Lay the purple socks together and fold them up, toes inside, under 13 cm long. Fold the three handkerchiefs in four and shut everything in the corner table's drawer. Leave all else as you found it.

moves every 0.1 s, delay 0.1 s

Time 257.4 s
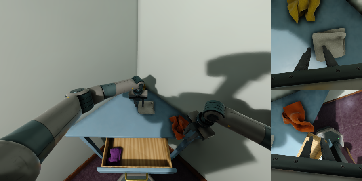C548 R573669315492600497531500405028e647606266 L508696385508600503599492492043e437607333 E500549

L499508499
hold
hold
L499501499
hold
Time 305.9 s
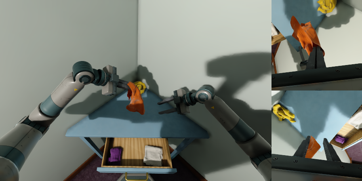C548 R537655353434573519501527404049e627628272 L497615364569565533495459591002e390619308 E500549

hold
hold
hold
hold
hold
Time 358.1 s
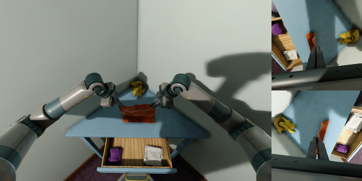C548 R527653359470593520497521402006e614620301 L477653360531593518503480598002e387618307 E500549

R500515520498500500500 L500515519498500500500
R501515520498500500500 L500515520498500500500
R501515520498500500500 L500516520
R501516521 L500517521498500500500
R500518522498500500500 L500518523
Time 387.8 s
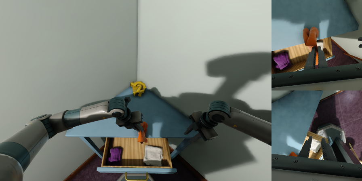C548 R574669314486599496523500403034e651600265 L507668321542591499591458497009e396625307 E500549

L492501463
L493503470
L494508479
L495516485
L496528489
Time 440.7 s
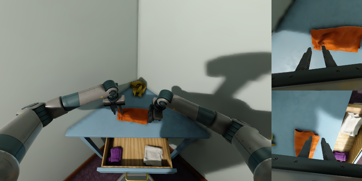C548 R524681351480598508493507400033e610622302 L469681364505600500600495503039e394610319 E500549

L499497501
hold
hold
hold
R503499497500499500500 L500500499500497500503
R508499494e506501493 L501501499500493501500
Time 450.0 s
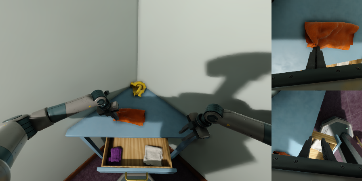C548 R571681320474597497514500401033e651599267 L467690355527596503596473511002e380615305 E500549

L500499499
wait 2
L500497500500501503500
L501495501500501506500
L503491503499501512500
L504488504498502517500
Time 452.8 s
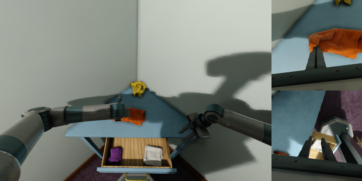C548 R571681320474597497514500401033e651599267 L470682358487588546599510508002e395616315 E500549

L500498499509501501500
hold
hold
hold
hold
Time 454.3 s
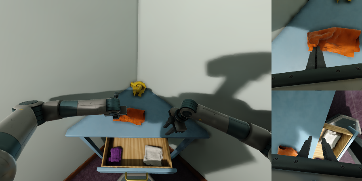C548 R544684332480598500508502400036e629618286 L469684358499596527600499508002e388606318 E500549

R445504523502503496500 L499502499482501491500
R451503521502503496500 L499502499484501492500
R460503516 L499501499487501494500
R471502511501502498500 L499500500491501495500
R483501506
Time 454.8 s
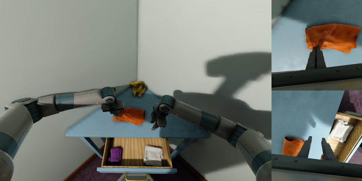C548 R526686340485599502505503400036e611625298 L469685358509599507599491507002e387603319 E500549

R492500503
hold
hold
R500499499
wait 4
L501500499
hold
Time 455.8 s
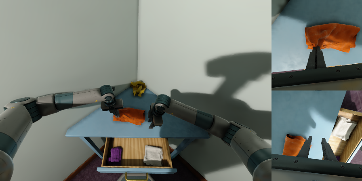C548 R524686341486599503504503400036e609625299 L469685358510599505599489507002e386603319 E500549

hold
hold
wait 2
Le504513494
Le506522488
Le508530483
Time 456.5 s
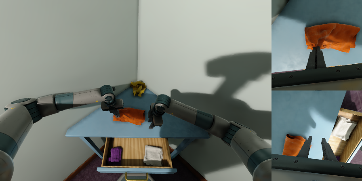C548 R524686341486599503504503400036e609625299 L469685358510599505599489507002e387606317 E500549

Le509532481
Le511532481
Le510527484
hold
hold
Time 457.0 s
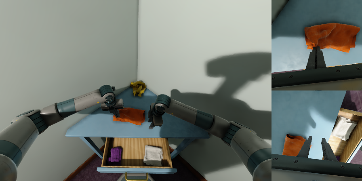C548 R524686341486599503504503400036e609625299 L469685358510599505599489507002e390617310 E500549

hold
hold
R495501500501500499500 L500499499499500498500
R490504502501501498500 L499500499499500495500
R481508504501502496500 L498501499499500491500
R474511507501502495500 L497503499500500488500
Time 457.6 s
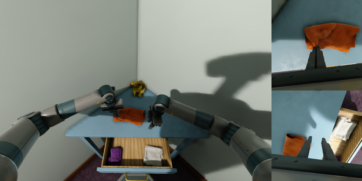C548 R522687341487599503504504400036e605626301 L469685358513599504599487507002e388617309 E500549

R468514509501502494500 L498504499500500485500
R467514509501502493500 L498504499500500485500
R472512507502502494500 L499502499499500487500
R478509506502502495500 L499502499499500490500
L500500500500500493500
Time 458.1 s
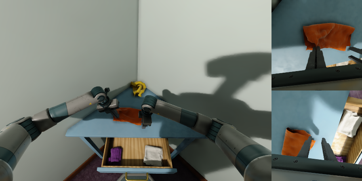C548 R511692345495600504501505400036e591629306 L468687358530595503595470507002e382618302 E500549

R494502501 L500500499
hold
hold
hold
hold
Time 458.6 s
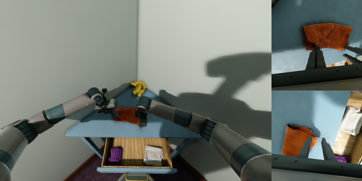C548 R509693346497600505500505400036e589630307 L468687358534594503594466507002e380618301 E500549

hold
L501499499
L502499499
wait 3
R500502500
R500505500500500499497
R500509500500500498500
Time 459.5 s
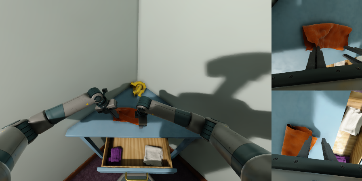C548 R509694346497600505500505400036e588630307 L468687358534594503594466507002e381618301 E500549

R500512500500500498497
R500512501500500498500
R500510502500500498496
R500506503
R500503503500500499496
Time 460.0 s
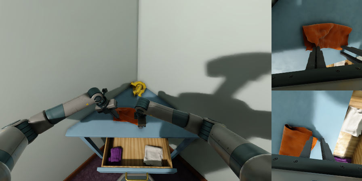C548 R509698346499600505501505400029e586630307 L468687358534594503594466507002e381618301 E500549

hold
R501500502501500500495
R501500503
R501500503501500500495
R501500503500500500500
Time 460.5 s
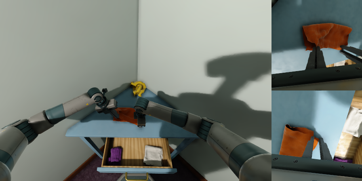C548 R509699348500600505501505400015e585630308 L468687358534594503594466507002e381618301 E500549

R500500503500500500496
R500500503
R500500503500500500496
hold
R501500502500500500497
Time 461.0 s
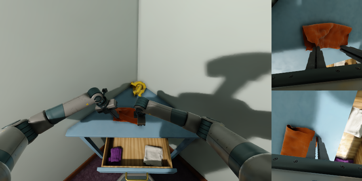C548 R509699349500600505501505400007e585630308 L468687358534594503594466507002e381618301 E500549

R501500503
R501500503
R501500503
R501500503
hold
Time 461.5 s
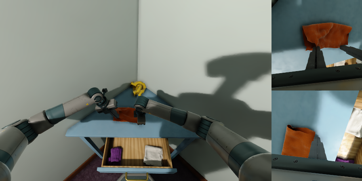C548 R509698350500600505501505400000e585629309 L468687358534594503594466507002e381618301 E500549

hold
hold
hold
R501497500502500501500
R502494500503500502500
R504490501505500504500
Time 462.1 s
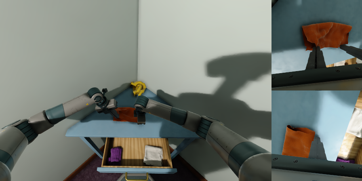C548 R509698351500600506501506400000e585629309 L468687358534594503594466507002e381618301 E500549

R504486501506500505500
R505485501506500505500
R504487500505500505500
R502491500
hold
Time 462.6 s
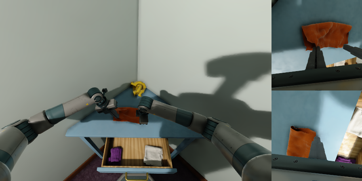C548 R510693351493599513500513401000e591629307 L468687358534594503594466507002e380618301 E500549

hold
hold
R501499499500501500500
R501499498500504500507
R502498498499508500500
R502498498498512500506
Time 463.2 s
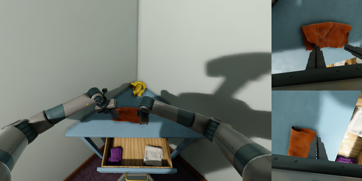C548 R510693351493599514497513401004e592629306 L468687358534594503594466507002e380618301 E500549

R502497499498517500500e490507496
R503497499497521499506
R503497499497524499500
R504497499497525500505
R503497498497525500500e493501502
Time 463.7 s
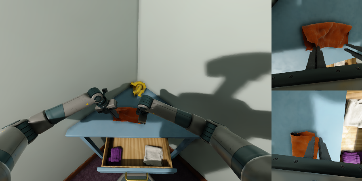C548 R511692351497599511471510405019e588632304 L468687358534594503594466507002e381618301 E500549

R503497498497526500504e496497506
R503497499497526501500e499491511
R503497499496526501504e499492509
R503497499496526501500
R502497499497526501504e497498503
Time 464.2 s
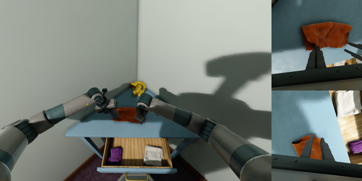C548 R512692351499600507440505420027e587630306 L468687358534594503594466507002e381618301 E500549

R501498498497526501500
R501499499497526502500e498499502
R499500499497526502500
R498500500497526502504
R496501500498526502500e496499503
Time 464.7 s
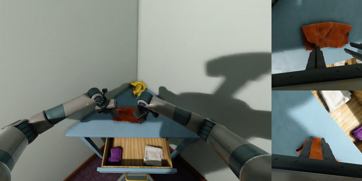C548 R512691351499600503416500446035e586631306 L468687358534594503594466507002e381618301 E500549

R495501500498526502500e497497505
R494502500498526502500
R494501500498526502504
R493502500498524502500
R494502500498522502500
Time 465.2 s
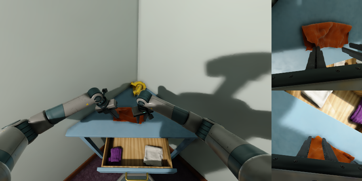C548 R510692351497600500402497479039e584632306 L468687358534594503594466507002e381618301 E500549

R495502499499517502500
R496501499499513502500
hold
hold
hold
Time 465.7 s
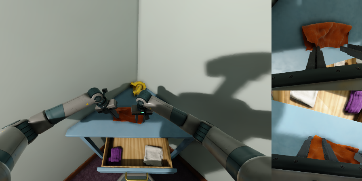C548 R508693351495600499400495496039e582634305 L468687358534594503594466507002e381618301 E500549

hold
R501502499500502500500
R501505497500503500500
R502510496500506500500
R502513494501507500500
R503513494501507500500
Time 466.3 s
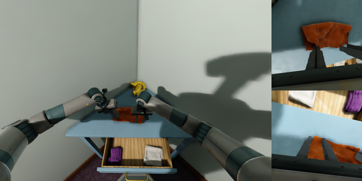C548 R508696351495600500400495501039e582635303 L468687358534594503594466507002e381618301 E500549

R502511495501506500494
R501507497500504500500
R499504498500502500490
R497501499
R497500499500500500495
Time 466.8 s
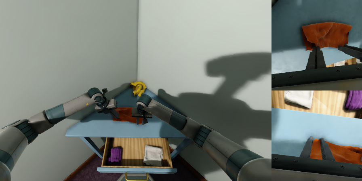C548 R508699350495600500400495506028e581637301 L468687358534594503594466507002e381618301 E500549

R496500499
R496500499500500500493
R495500499
R496500500500500500496
R496500499
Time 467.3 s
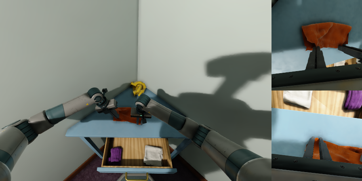C548 R507699350495600500400495506013e580637302 L468687358534594503594466507002e381618301 E500549

R497500499500500500496
R497500499
R497500499500500500497
R496500499
R496500499500500500495
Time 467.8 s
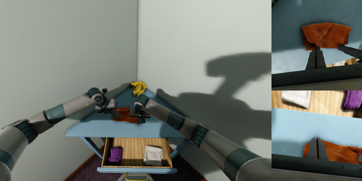C548 R505699350495600500400495506003e579637302 L468687358534594503594466507002e381618301 E500549

R496500499
R497500499
hold
hold
hold
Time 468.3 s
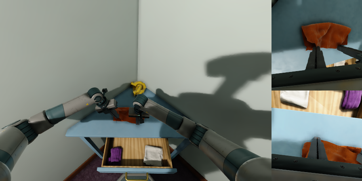C548 R504699350495600500400495506001e577637302 L468687358534594503594466507002e381618301 E500549

R501500500500500501500
R501497500500500502500
R502494500500500503500
R504489501500499505500
R505486502501499506500
R505485502501499506500
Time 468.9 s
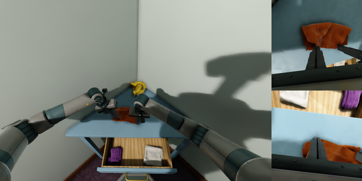C548 R504697350492600500401492506001e580636302 L468687358534594503594466507002e381618301 E500549

R504487501500499505500
R503491501500499504500
R501495500
hold
hold
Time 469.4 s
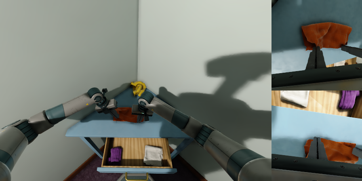C548 R505693351486599501401486505001e583636301 L468687358534594503594466507002e381618301 E500549

hold
R502496501500500501500 L500497500
R503493503500499503500 L498495501500501499500
R505487506500499507500 L496492503
R507482508500498510500 L494490505500502498500
R509478510500498513500 L493487506500502497500
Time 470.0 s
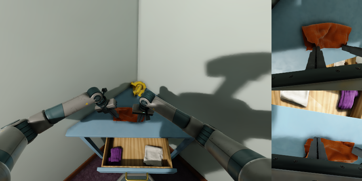C548 R506691352482598501402482504001e587635301 L467686359535594503593465507002e380617301 E500549

R510475512501497514500 L493486506500502496500
R510475512501498514500 L492486507
R509475512500498514500 L492487507500501497500
R507480509500498511500 L494489506500501497500
R506485507500498509500 L495491504
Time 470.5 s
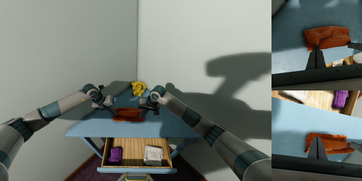C548 R509682357465594500406465501002e595633300 L464681362539592502592461505002e377614301 E500549

R505491504
hold
hold
hold
hold
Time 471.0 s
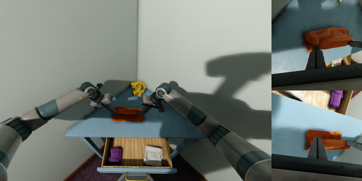C548 R510679358459591500409459499002e597632299 L464679363541591501591459504002e376614301 E500549

R501500503500501497500 L500500502500501503500
R501500507500501494500 L501500506500501507500
R499500513500501490500 L503500512500502512500
R499500518500502487500 L504500516500502515500
R498501519500502487500 L504500517500502515500
R499501517500502489500 L504501514500502513500
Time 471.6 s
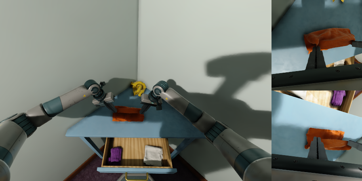C548 R510679362468595500405468500001e592630306 L465680366531595500595469502002e383612309 E500549

R499503512500501492500 L502503509500502509500
R500506507 L501505505
R500510504501500498500 L501510502500502503500
R501515502e493505497 L501514501
R500517502 L501517500e508509498
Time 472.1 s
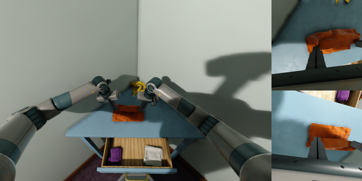C548 R510682367476597500403476501001e587628309 L465682370521598499598479500002e388612313 E500549

R500517501 L500517499
R500515499 L500515497501500499500
R500513496501500501500 L500513495501500498500
R500512492500500502500 L500512492501500497500
R500511489500500503500 L500510490500500496500
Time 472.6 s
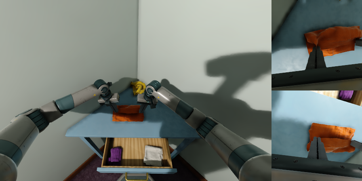C548 R510688367475597501403475501001e586631306 L465688369522598500598478499002e389615311 E500549

R500509488500500504500 L500510487500500495500
R500508487500500504500 L500509486500500495500
R500508486500500505500 L499508485500500494500
R499508484500500505500 L499508484500500493500
R500508483500500506500 L499507483500500493500
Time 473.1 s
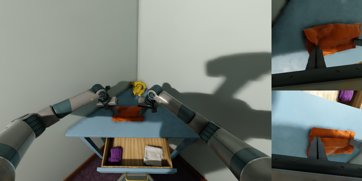C548 R509692362470596500404470501001e589634301 L465693365528596500596472499002e385618305 E500549

R499507483500500506500 L499507482500500492500
R500505484500500506500 L499505484500500493500
R500504488500500505500 L500504488500501494500
R500502492 L501502492
hold
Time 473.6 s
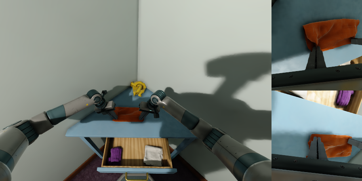C548 R509695357464593500407464501001e593636296 L464695359537593499593463499002e380619300 E500549

hold
hold
hold
R501500497 L500499497500500501500
R501500495500500499500 L500500495
R501501494500500498500 L500500493500500503500
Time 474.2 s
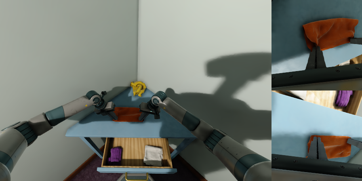C548 R509695356463593500407463501001e593637295 L464695358537593499593463499002e380619299 E500549

R501501494500500496512 L500501493500500504512
R502501495500500493500 L498501495500500508500
R505500497500500489519 L495501497500500511522
R509500498500500486500 L492500498501500514500
R512500499500500484500 L489500499501500515500
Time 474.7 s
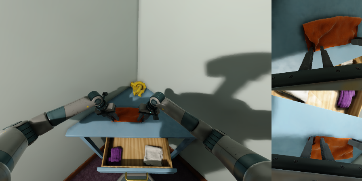C548 R509696355471596500404471501028e591636297 L464696357529596499596471499028e382619302 E500549

R515500500500500486500 L487499499500500514500
R516500499500500489500 L487499500500500511500
R517499499500500492500 L487498500500500509500
R518499499500500493500 L486498500500500507500
R517498498500500494500 L487499499500500505500
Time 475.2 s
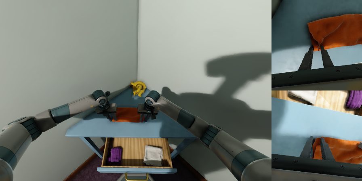C548 R515696354486599500401486501028e590634301 L459696357513599500599487499028e384617305 E500549

R515498498 L488499499500500504500
R512496499500500497500 L490497499500500503500
R509495499500500497500 L492494499500500503500
R507492499 L494491499
R506489499 L496488500500500502500
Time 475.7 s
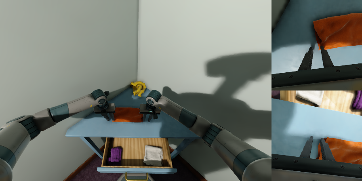C548 R520695354492600500400492501028e592633301 L454695357508600500600492499028e382616305 E500549

R508486498500498499500 L500486503e503498504
R512483497500495499500 L503484506500500501506
R516481495500491500500 L508482512
R520479493500488500500 L511480517500501501510
R522479492500486500500 L514479521
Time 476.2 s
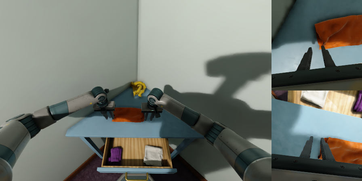C548 R524690354493600500400493496028e597630302 L455690359507600500600493499038e384615308 E500549

R522480491500485500500 L514479522
R518483493500487500500 L512483519
R514486494500490500500 L509486515501501500500
R508491496 L506492509
L503495504500501500503
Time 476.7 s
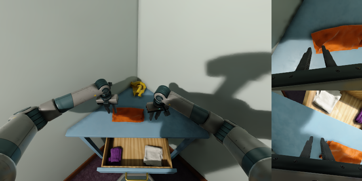C548 R531683351493600499403493479028e604626302 L459684367506600500600494498038e389612314 E500549

hold
hold
L500499499
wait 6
L499499499
hold
hold
R501499498500498500500 L500502499
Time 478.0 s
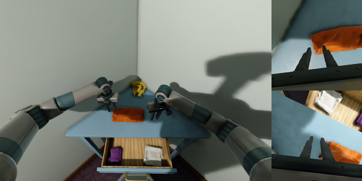C548 R532682351493600498403493477028e604626302 L459683368506600499600494497041e389612315 E500549

R503499496501496500500 L500506499
R505499493501493500500 L500512500
R508500490502491500503 L501518501501500500503
R510500487502487500500 L501522501
R512500485503484501500 L500525502
